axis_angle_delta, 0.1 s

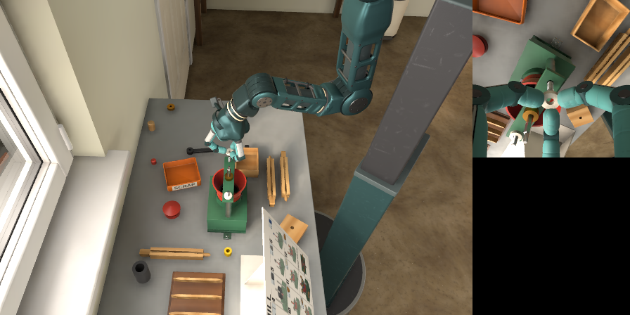R 253 200 207, -1 0 -100, -81 -58 1, 16, tips 0 -18 136, 14 8 136, -13 7 136. Base. Camera -158 759 1042, 36 -52 -78, -80 -60 3

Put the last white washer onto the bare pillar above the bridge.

position: -0.1 0.1 -1.1; rotation: 0.87 -0.49 0.00 0.5; gripper: 0.1; thumb: 0.0 0.2 -0.2; index: -0.3 -0.4 -0.2; middle: 0.3 -0.3 -0.2
base: 0.0 0.0 0.0
